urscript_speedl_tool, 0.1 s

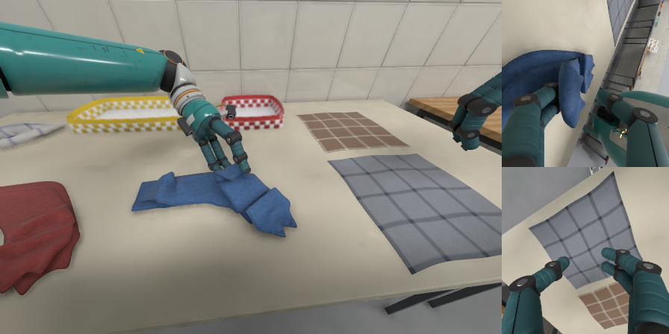R 345 121 204, 1 100 0, -94 1 33, 45, tips 0 -31 145, 12 31 147, -12 30 146. L -25 205 234, 57 58 -58, 41 -81 -41, 36, tips 0 27 145, 12 -26 147, -12 -26 147. Base. Head 0 40. Camera 1049, 0 64 77, 100 0 0

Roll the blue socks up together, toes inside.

speedl(in_tool([0.000, 0.000, 0.000, 0.00, 0.00, 0.00]), a=5) # right
rq_move(165) # right
set_thumb([0.000, 0.000, 0.000]) # right
set_index([0.000, 0.000, 0.000]) # right
set_middle([0.000, 0.000, 0.000]) # right
speedl(in_tool([-0.001, 0.046, -0.028, 0.60, 0.00, 0.01]), a=5) # left
rq_move(175) # left
set_thumb([0.000, 0.000, 0.000]) # left
set_index([0.000, 0.000, 0.000]) # left
set_middle([0.000, -0.009, 0.003]) # left
set_base([0.000, 0.000, 0.00])
set_head([0.00, 0.00])
